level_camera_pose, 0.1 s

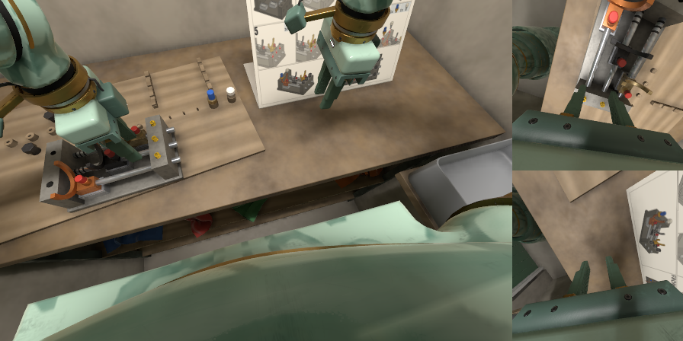R 138 286 295, -1 100 0, -15 0 99, 30. L -235 299 185, 1 100 0, -45 0 89, 42. Base. Camera 1253, 0 91 41, 100 0 0
R534571324499600500485500599030 L441575296501600500455500589042 B500500500

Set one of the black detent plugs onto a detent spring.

L426573299500600501441500580042
